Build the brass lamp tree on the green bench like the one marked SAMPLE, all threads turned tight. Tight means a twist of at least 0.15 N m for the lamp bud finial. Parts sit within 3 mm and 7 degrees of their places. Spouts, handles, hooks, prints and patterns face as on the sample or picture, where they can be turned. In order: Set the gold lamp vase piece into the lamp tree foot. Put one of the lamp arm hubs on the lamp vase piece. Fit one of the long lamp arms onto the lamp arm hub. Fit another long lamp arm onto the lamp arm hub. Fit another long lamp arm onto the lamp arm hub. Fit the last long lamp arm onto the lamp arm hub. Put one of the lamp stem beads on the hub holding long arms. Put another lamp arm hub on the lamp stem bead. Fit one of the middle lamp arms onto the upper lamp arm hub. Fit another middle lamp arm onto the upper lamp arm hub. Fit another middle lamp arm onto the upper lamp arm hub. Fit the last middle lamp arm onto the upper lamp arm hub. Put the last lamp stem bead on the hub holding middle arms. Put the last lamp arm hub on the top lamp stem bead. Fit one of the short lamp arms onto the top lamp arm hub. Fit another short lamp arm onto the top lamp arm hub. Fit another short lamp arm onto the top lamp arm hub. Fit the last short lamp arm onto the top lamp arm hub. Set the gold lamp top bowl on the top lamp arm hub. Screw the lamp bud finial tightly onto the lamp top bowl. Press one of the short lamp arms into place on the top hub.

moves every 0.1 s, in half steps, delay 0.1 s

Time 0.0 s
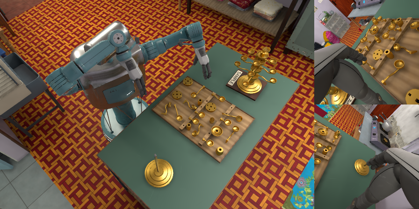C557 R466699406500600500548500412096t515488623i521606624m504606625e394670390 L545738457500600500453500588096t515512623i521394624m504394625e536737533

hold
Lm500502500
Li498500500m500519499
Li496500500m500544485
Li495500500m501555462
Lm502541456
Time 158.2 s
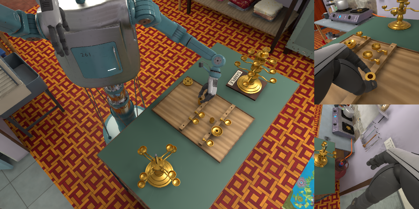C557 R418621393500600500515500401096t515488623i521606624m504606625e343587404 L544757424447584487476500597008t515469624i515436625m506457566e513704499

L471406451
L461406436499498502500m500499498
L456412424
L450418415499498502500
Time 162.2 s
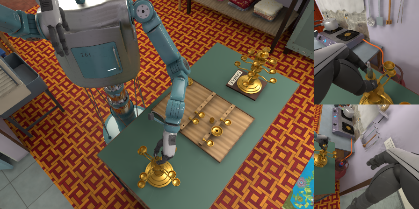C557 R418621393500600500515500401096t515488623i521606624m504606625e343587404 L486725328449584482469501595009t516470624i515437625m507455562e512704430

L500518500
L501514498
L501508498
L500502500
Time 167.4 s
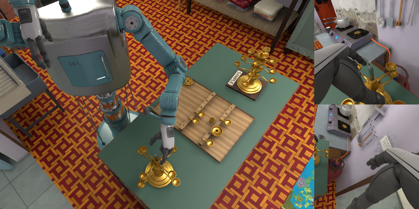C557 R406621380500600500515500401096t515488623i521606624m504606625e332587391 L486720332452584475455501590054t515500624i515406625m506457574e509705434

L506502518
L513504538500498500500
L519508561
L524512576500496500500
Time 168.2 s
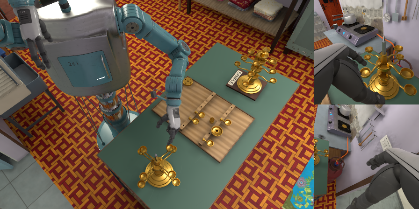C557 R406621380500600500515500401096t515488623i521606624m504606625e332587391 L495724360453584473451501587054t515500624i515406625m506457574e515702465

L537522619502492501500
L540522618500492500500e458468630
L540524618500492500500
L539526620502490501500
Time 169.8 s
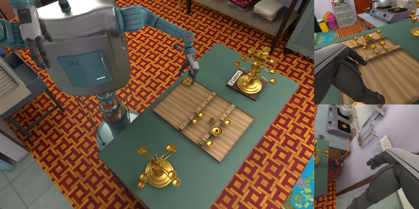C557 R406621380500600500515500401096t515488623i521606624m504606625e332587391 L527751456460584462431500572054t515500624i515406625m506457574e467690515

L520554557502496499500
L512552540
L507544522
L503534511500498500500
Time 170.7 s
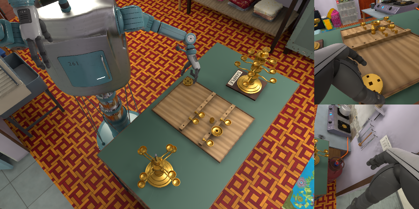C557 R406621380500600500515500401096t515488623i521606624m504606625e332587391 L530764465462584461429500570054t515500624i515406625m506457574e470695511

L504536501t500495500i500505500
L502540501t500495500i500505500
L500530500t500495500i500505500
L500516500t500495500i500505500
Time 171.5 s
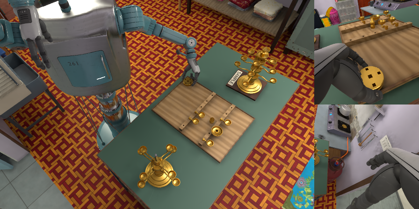C557 R406621380500600500515500401096t515488623i521606624m504606625e332587391 L531772465461584462429500571039t516492624i515417625m506457574e472699508

Li500505500
Lt500496500i500503500
Lt501489500i501508500m500500498
Lt501482499i501514498m500500497
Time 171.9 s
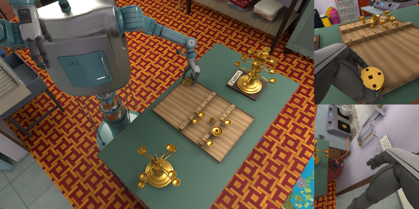C557 R406621380500600500515500401096t515488623i521606624m504606625e332587391 L531772465461584462429500571037t516491624i515421625m506457574e472699508

Lt501480498i502518497m500500497
Lt500482498i502518497m500500497
Lt500479497i502521496m500500497
Lm500500497
L500490500m500500497
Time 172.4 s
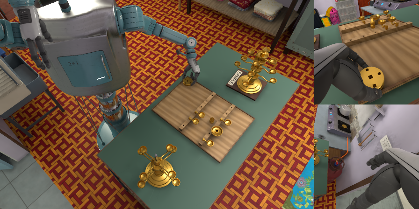C557 R406621380500600500515500401096t515488623i521606624m504606625e332587391 L531772466461584462429499571034t516489624i515422625m507457569e472699508

L500470500
L502444494m500500497
L503422482
L503408464t503480497m500500497
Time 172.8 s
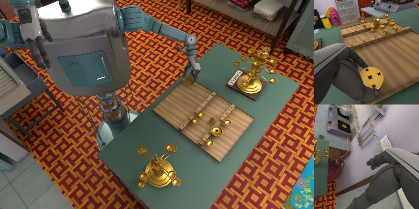C557 R406621380500600500515500401096t515488623i521606624m504606625e332587391 L531762464462584462429499571034t514488624i515422625m507457565e470694512

L505402441
L504404420500498500500
L502410405m500499499
L497418394
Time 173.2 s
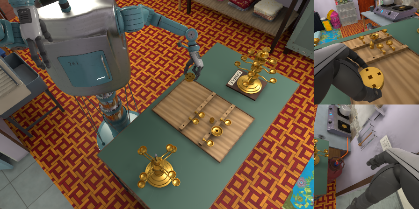C557 R406621380500600500515500401096t515488623i521606624m504606625e332587391 L531743449462585463429499570034t515489624i515422625m507456563e472687516

L492428386e536510489
L488436381498498501500e527554460
L486440381e526576439
L482446380e543560439
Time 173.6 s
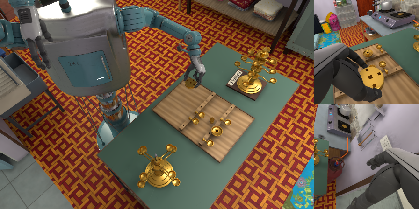C557 R406621380500600500515500401096t515488623i521606624m504606625e332587391 L529729424462584462429499570035t515489624i515422625m507456563e479695509

L478450379498498499500
L472454377
L470456378498498501500
L463460379
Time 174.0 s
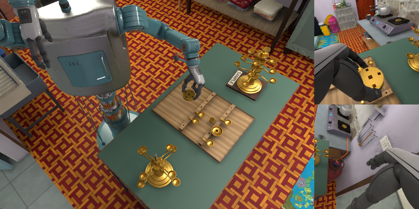C557 R406621380500600500515500401096t515488623i521606624m504606625e332587391 L523719398462584461428500569035t515489624i515422625m507456563e493703496

L459462380500498500500
L455462379500498500500
L453464380
L450468384498498499500e541512372
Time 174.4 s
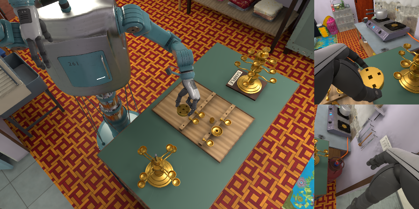C557 R406621380500600500515500401096t515488623i521606624m504606625e332587391 L514712373463584461427499569035t515489624i515422625m507456563e507706473

L443470384
L439472385499498502500
L436474388499498502500
L434478396
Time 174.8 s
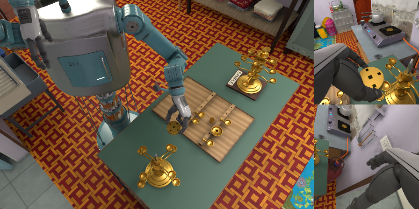C557 R406621380500600500515500401096t515488623i521606624m504606625e332587391 L502707349463584461426499567035t515489624i515422625m507456563e510707445

L435482407
L440488422498500499500
L448494437
L460502455
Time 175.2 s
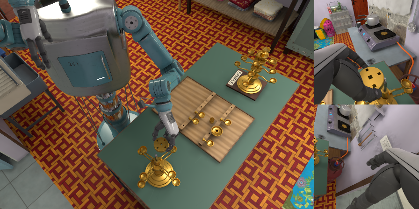C557 R406621380500600500515500401096t515488623i521606624m504606625e332587391 L489704332464584460426500567035t515489624i515422625m507456563e503707426

L476512473
L489516487
hold
L498500499
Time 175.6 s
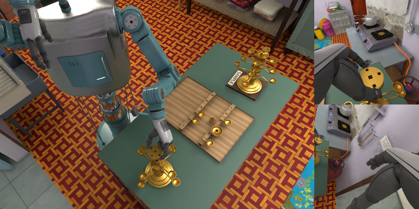C557 R406621380500600500515500401096t515488623i521606624m504606625e332587391 L486707328464584460426500567035t515489624i515422625m507456563e500707423

hold
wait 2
L502500501502500499500
L502504499505500497500
L501508498504500499500
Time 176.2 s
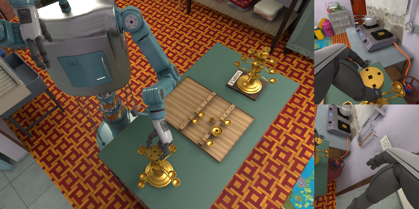C557 R406621380500600500515500401096t515488623i521606624m504606625e332587391 L486707328464585461426500567035t515489624i515422625m507456563e500707423

L500510500
L499510502
L500510500
L500510500
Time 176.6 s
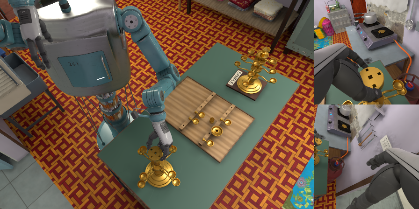C557 R406621380500600500515500401096t515488623i521606624m504606625e332587391 L486710328464585462426499567035t515489624i515422625m507456563e500708423

L500510500
L500510500
L500510500
L499510502
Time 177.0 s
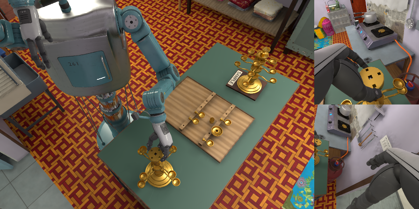C557 R406621380500600500515500401096t515488623i521606624m504606625e332587391 L486712327464585462426499567035t515489624i515422625m507456563e500708424

L499510502
L500506500
L500502500
hold
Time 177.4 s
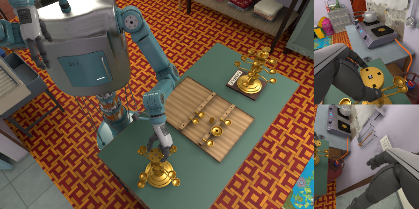C557 R406621380500600500515500401096t515488623i521606624m504606625e332587391 L486714328464585462426499567035t515489624i515422625m507456563e499709425

hold
L500500500
L500512500500498500500
L499526502
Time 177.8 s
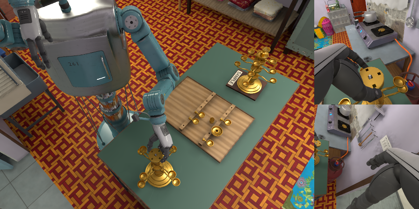C557 R406621380500600500515500401096t515488623i521606624m504606625e332587391 L486715327464585462426499567035t515489624i515422625m507456563e499709426

L499534502500498500500
L500534500500496500500
L500526500
L499520502500496500500
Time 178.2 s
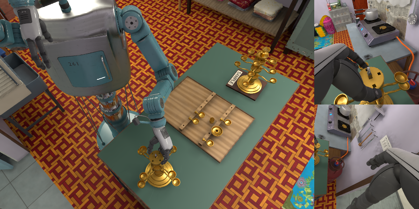C557 R406621380500600500515500401096t515488623i521606624m504606625e332587391 L486722328465585461424499565035t515489624i515422625m507456563e497711428

L500516500
L500514500
hold
hold
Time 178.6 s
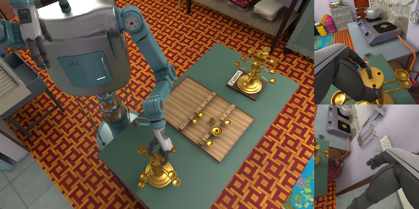C557 R406621380500600500515500401096t515488623i521606624m504606625e332587391 L486725328466585461423499564035t515489624i515422625m507456563e496712429

hold
L500500500t500490499i501511499
Lt501500500i500501500
Lt500501500i500499500
Lt500501500i500498500
Lt500501500i500498500
Lt500502500i500497500
